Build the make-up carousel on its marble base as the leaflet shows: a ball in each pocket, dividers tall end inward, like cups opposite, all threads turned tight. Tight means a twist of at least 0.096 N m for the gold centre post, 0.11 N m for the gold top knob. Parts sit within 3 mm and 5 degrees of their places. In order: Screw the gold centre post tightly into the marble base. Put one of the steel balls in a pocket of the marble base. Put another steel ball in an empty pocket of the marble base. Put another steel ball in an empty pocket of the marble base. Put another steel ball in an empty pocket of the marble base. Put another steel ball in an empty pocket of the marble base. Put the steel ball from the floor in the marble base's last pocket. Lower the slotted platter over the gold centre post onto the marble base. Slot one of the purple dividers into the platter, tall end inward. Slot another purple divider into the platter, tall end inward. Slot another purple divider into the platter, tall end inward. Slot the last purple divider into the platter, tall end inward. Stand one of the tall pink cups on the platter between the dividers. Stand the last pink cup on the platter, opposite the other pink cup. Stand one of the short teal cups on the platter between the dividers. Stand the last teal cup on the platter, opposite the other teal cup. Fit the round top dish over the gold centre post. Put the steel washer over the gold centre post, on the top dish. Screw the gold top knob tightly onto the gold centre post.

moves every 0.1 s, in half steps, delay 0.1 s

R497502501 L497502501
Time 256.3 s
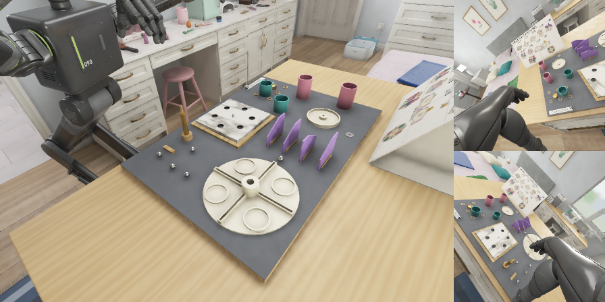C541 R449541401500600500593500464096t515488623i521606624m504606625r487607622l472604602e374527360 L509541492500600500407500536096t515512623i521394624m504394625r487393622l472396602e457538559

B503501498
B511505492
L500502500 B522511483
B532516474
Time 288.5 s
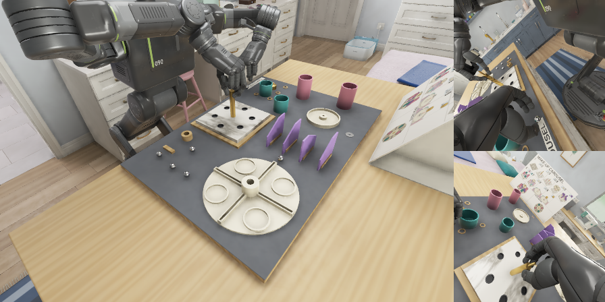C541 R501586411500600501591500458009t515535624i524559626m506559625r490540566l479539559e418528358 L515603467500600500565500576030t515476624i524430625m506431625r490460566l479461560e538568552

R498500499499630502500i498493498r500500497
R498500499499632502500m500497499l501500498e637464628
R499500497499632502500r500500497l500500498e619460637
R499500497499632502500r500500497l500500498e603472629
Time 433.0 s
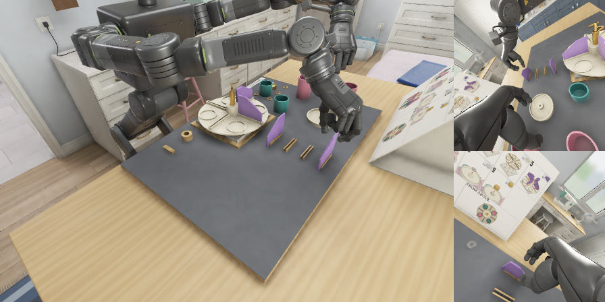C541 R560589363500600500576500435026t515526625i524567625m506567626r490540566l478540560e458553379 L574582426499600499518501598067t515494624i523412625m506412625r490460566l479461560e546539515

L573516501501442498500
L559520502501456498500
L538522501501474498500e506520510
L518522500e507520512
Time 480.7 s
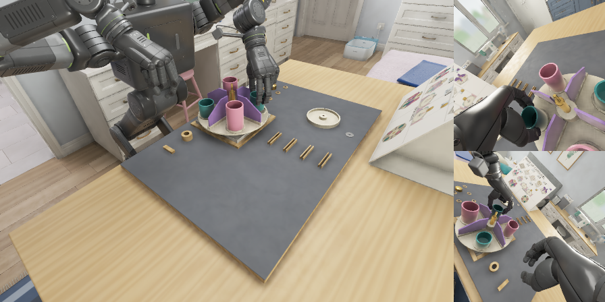C541 R460567381500600500596500473015t515532624i524562625m507562626r490541566l479539559e359543358 L520592413500600500467500594040t515483625i524428626m507427626r490458556l478458551e536518500

L499500497
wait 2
L499502497503500495500
L498504495504500488500
L496508494503500486500
L496510496
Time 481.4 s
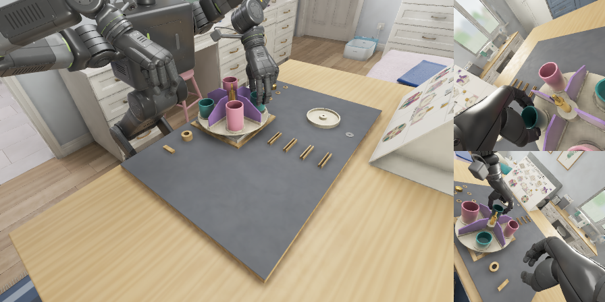C541 R460567381500600500596500473015t515532624i524562625m507562626r490541566l479539559e359543358 L520592413504600501467500594040t515483625i524428626m507427626r490458556l478458551e535517499

L499510497502500496500
L501510498
L501510498
L499510497
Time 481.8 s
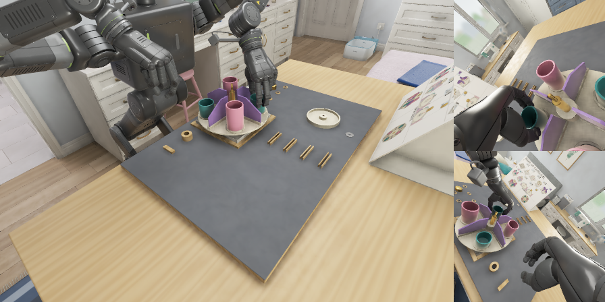C541 R460567381500600500596500473015t515532624i524562625m507562626r490541566l479539559e359543358 L520594412507600502467500594040t515483625i524428626m507427626r490458556l478458551e534517497

hold
L499504497
hold
hold
hold
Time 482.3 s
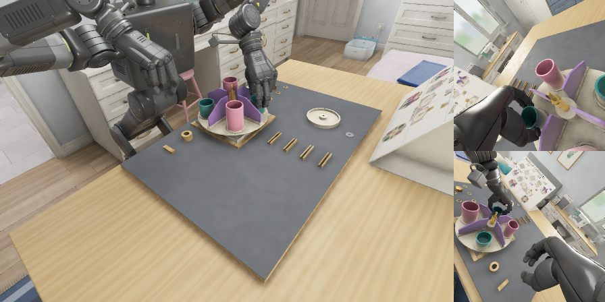C541 R460567381500600500596500473015t515532624i524562625m507562626r490541566l479539559e359543358 L520595412507600502467501594040t515483625i524428626m507428626r490458556l478458551e535518497

L498502499t500491499i500504499m500505499
Lt500499500i500501500m500501500
L499500497t500501500i500499500m500499500
L499498497t500501500i500498500m500498500
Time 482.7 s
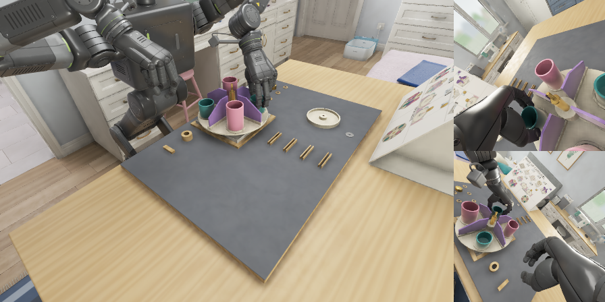C541 R460567381500600500596500473015t515532624i524562625m507562626r490541566l479539559e359543358 L520594413507600502467500594041t515484625i524428626m507427626r490458556l478458551e535518497

L499486497t500502500i500497500m500497500
L504472497t500502500i500497500m500497500
L522452495t500507500i500491500m500492500r500501502l500501501e510492574
L547444494499500502500t500504500r500502506l501502505e514498580
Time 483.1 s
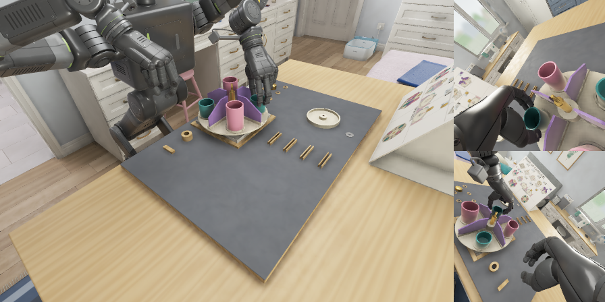C541 R460567381500600500596500473015t515532624i524562625m507562626r490541566l479539559e359543358 L521591412507600502467500594047t515486625i524425626m507424626r490458556l478458551e534517498

L584470493t500502500i500494500l500502503e529526581
L614510492500500504500l501502505e541552574
L627542491500500504500r500500502l500500503e545568562
L631546489497500505500r500500502e542572554
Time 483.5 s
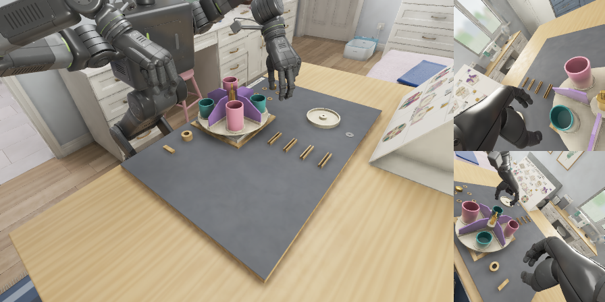C541 R460567381500600500596500473015t515532624i524562625m507562626r490541566l479539559e359543358 L538587411504600502467500594057t515489625i524417626m507417626r490460562l478460556e536518503

L625546491497498505500r500500502l500500502
L618546492498498504500r500500502
L599546493499500502500r500500502
L579544494499500502500r500500502l500500501
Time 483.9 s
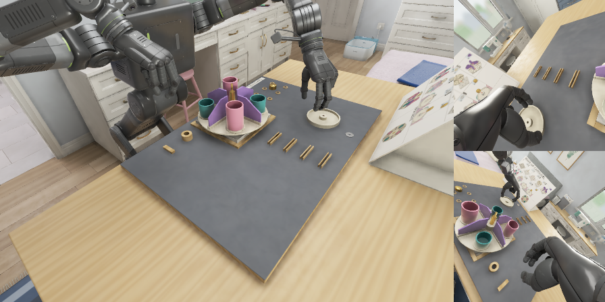C541 R460567381500600500596500473015t515532624i524562625m507562626r490541566l479539559e358543358 L563596410501600501466500594057t515489625i524417626m507417626r490460564l478460558e542530504

L547536494
L521528497l501500501
L504516497
hold
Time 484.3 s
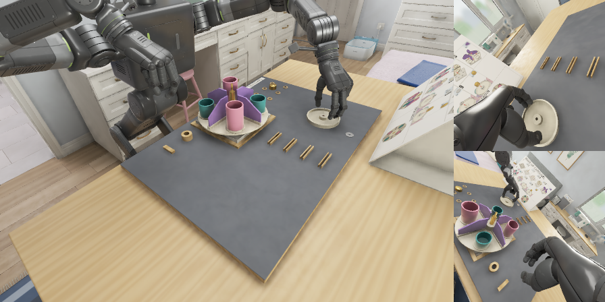C541 R460567381500600500596500473015t515532624i524562625m507562626r490541566l479539559e358543358 L572603409500600500467500594057t515489625i524417626m507417626r490460566l479460559e544538502

hold
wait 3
L492500498
hold
L492502498
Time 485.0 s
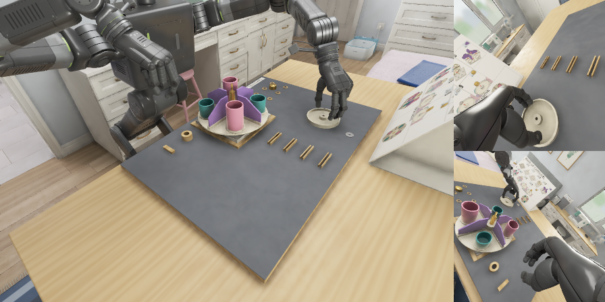C541 R460567381500600500596500473015t515532624i524562625m507562626r490541566l479539559e358543358 L572603409500600500466500594057t515489625i524417626m507417626r490460566l479461559e544539502

hold
hold
hold
Lt500496500i500505500m500506500
hold
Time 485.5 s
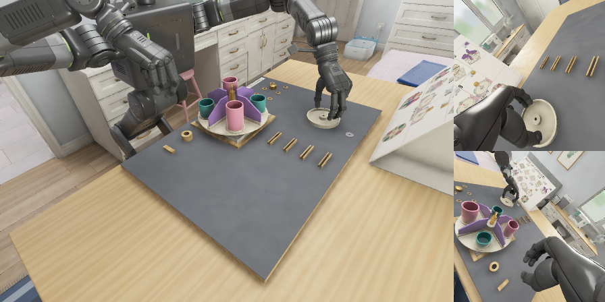C541 R460567381500600500596500473015t515532624i524562625m507562626r490541566l479539559e358543358 L572603409500600500466500594057t515489625i524417626m507417626r490460566l479461559e544538502

L496504498t500496500i500505500
Lt500496500i500505500m500506500
L496506500t500496500i500506500m500506500
L496506500t500496500i500506500m500506500
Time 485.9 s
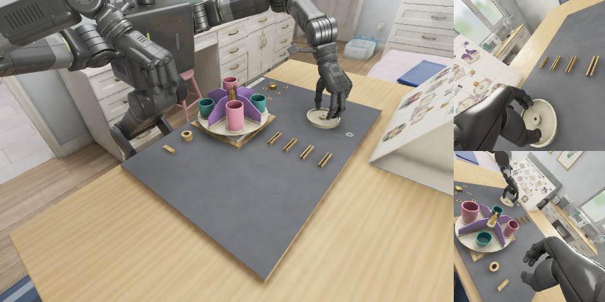C541 R460567381500600500596500473015t515532624i524562625m507562626r490541566l479539559e358543358 L572603409500600500466500594048t515485625i524422626m507423626r490460566l479461559e544539502

L496512500t500495500i500506500m500506500e508512533
L495518497t500495500i500506500m500506500
L495522497t500495500i500506500m500506500
L494522499t500495500i500506500m500506500
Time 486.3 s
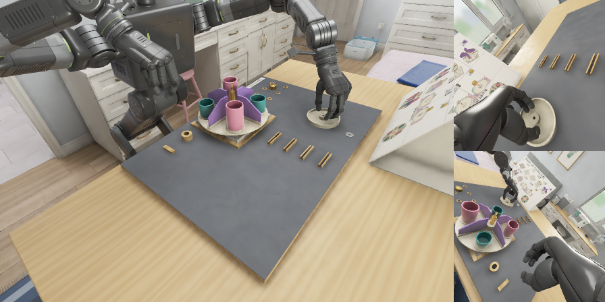C541 R460567381500600500596500473015t515532624i524562625m507562626r490541566l479539559e358543358 L572605409500600500466500594033t515480625i524431626m507432626r490460566l479461559e544539501

L496514500t500494500i500506500m500506500
Lt500494500i500506500m500506500
Lt500493499i500507499m500506499
Lt500493499i500507499m500501499
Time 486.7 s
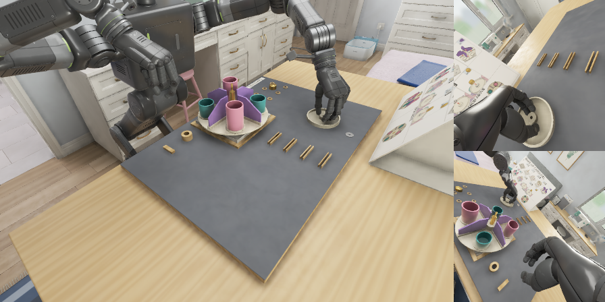C541 R460567381500600500596500473015t515532624i524562625m507562626r490541566l479539559e358543358 L572607409500600500466500594021t515474625i524438626m507438626r490460566l479461559e544540501

Lt500498499i500503500m500502499
Lt500492498i499502499m499504498r500500499
Lt501487497i498505498m499508497r500500497l500500497
L496504500t501483495i498507497m499509496
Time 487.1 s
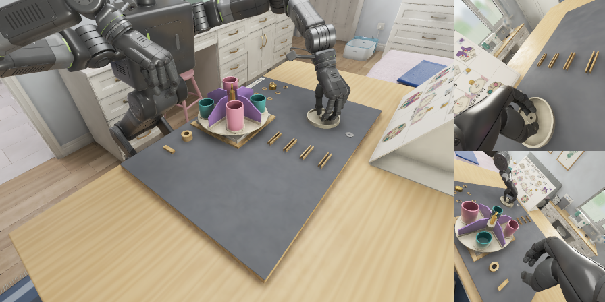C541 R460567381500600500596500473015t515532624i524562625m507562626r490541566l479539559e359543358 L571608409500600500467500594017t515472624i524441626m506439626r490460566l479461559e544540501

L496492500m500508497r500500497
L491476500t501485496r500500497l501500498
L478446500l501499498
L455426500m499509497r500500497l501499498e497468550
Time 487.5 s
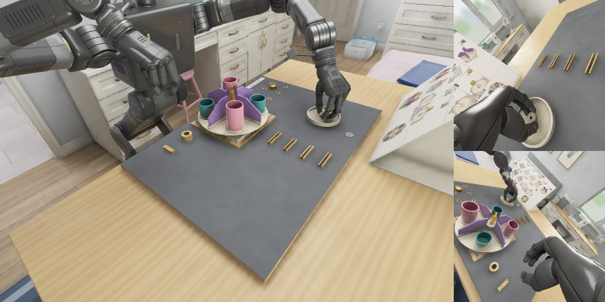C541 R460567381500600500596500473015t515532624i524562625m507562626r490541566l479539559e359543358 L571605409500600500466500594016t515471624i524441625m506439626r490460562l479460556e544539501

L425420498r500500497l500500498e492454552
L395428499
L380438499r500499497l500500498
L375444500
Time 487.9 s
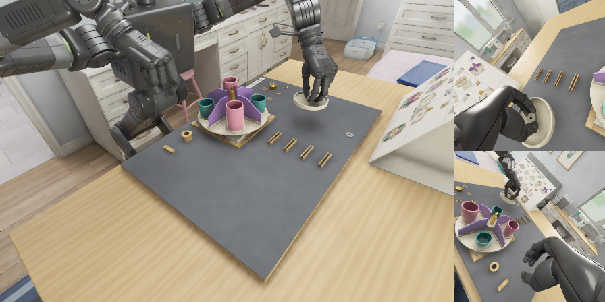C541 R460567381500600500596500473015t515532624i524562625m507562626r490541566l479539559e358543358 L556590410500600500466500594015t515471624i524442625m506440626r490460559l479460554e541528504

L377444501e486460547
L378444502r499499499l500499499e481456542
L375444500e479456539
L375446500e478458536
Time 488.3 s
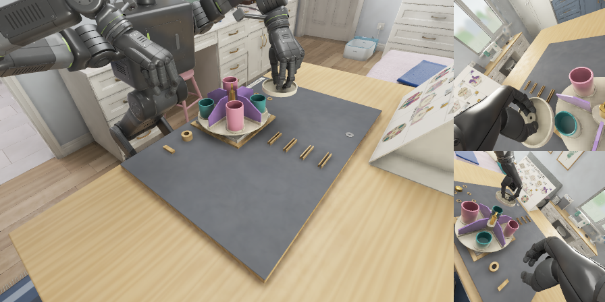C541 R460567381500600500596500473015t515532624i524562625m507562626r490541566l479539559e358543358 L532579410500600500466500594015t515471624i524442625m505440626r490459557l479459552e536517504

L377448501m500509496r500499499l500499499e477460533
L384454500e477462533
L402480500
L424506500
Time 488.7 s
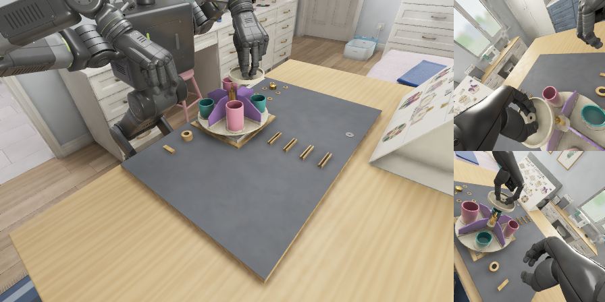C541 R460567381500600500596500473015t515532624i524562625m507562626r490541566l479539559e359543358 L508569411500600500466500594015t515471624i524442625m506440626r490458556l478458551e527506500

L456524498
L481526497
L496518498
hold
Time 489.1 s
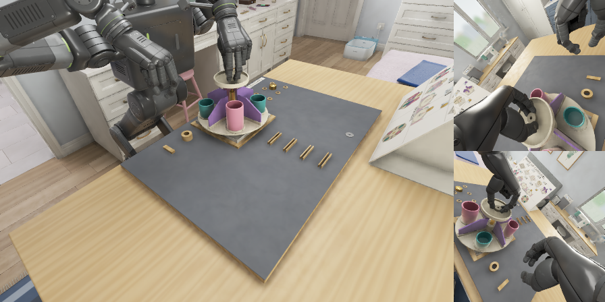C541 R460567381500600500596500473015t515532624i524562625m507562626r490541566l479539559e359543358 L500573411500600500466500594015t515471624i524442625m506440626r490458556l478458551e523503496

L499500497
hold
hold
hold
hold
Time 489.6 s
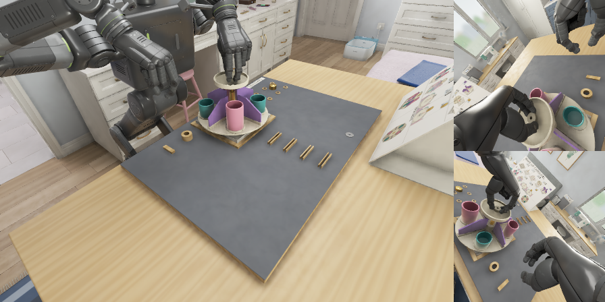C541 R460567381500600500596500473015t515532624i524562625m507562626r490541566l479539559e359543358 L500573411500600500466500594015t515471624i524442625m506440626r490458556l478458551e524504496

L504502497
L504500496
Lt499485496r500499500
hold
L499502497
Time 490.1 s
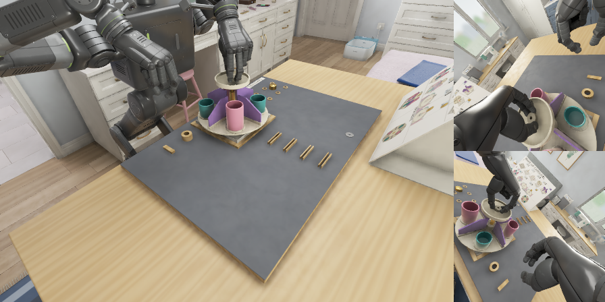C541 R460567381500600500596500473015t515532624i524562625m507562626r490541566l479539559e359543358 L501573411500600500466500594015t515471624i524442625m506440626r490458556l478458551e524504496

hold
hold
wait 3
L497500496501500498500
L496500496500500496500
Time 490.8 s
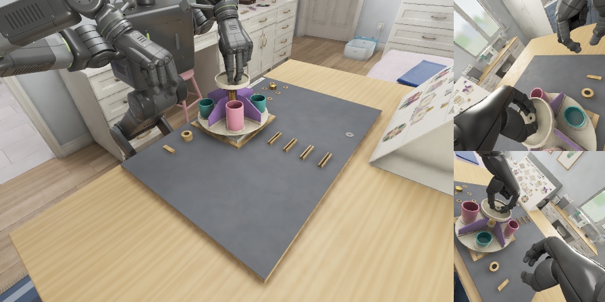C541 R460567381500600500596500473015t515532624i524562625m507562626r490541566l479539559e359543358 L501573411500600500466500594015t514471624i524442625m506440626r490457556l478458551e524504496

L494502495501500494500
L494504495
L497506496502500496500t502485496
L499506497
